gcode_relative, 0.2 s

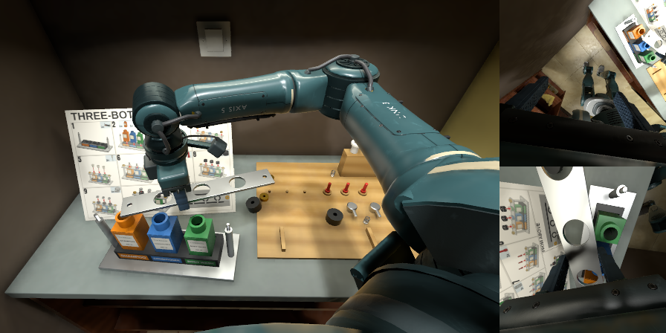R 452 -123 183, 12 -4 -99, -95 30 -13, 49. L 331 253 542, 0 0 -100, 0 -100 0, 110. Base. Head -35 41. Camera 98 -48 550, 61 -43 -66, -58 -82 0

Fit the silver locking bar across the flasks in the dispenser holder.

T1 G91 G1 X13.4 Y46.0 Z-1.1 A-0.5 B-0.9 C-11.4 S39.7
